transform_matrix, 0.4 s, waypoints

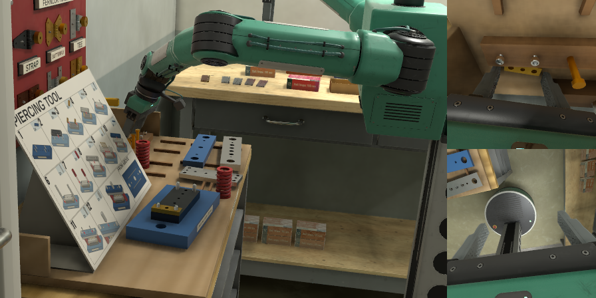R 410 -204 341, 0 1 -100, 0 -100 -1, 110. L 739 19 38, 36 -6 -93, 16 99 0, 65. Base. Camera 253 1670 566, 13 -94 -31, -99 -16 6
right matrix: 1.000 0.000 0.002 0.410 0.000 -1.000 0.007 -0.204 0.002 -0.007 -1.000 0.341; gripper: 0.110
left matrix: -0.919 0.158 0.362 0.739 0.146 0.987 -0.059 0.019 -0.367 -0.001 -0.930 0.038; gripper: 0.065
base: 0.000 0.000 0.000

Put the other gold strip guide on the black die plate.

right matrix: 1.000 0.000 -0.002 0.409 0.000 -1.000 0.000 -0.203 -0.002 0.000 -1.000 0.341
left matrix: -0.918 0.158 0.364 0.740 0.146 0.987 -0.059 0.020 -0.369 -0.001 -0.930 0.036
